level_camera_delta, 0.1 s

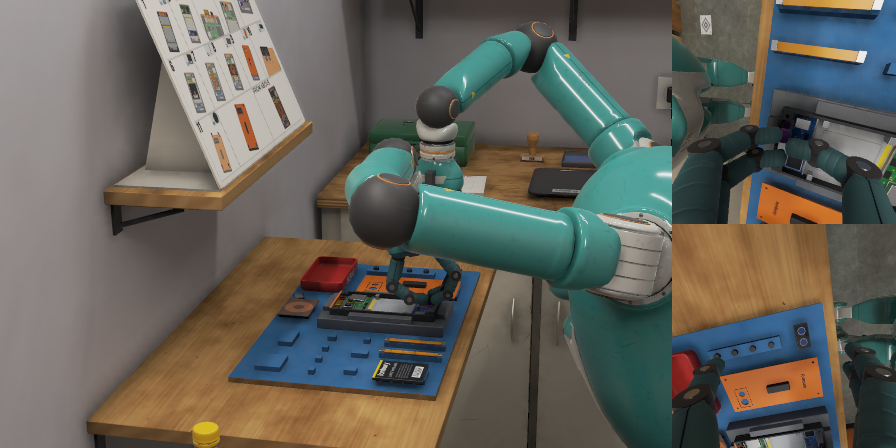R 162 621 1843, 0 100 0, 91 0 -40, 126, tips 0 -75 146, 12 74 147, -12 74 147. L 135 656 1637, 24 97 -6, -96 25 11, 0, tips 0 10 129, 12 -10 131, -12 -5 129. Base. Camera 1602, -1 30 95, 100 2 0

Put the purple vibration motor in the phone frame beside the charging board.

Rt500500500i500500500m500500500 L500503499500500500499t500498498i500506496m500500500 B500500500
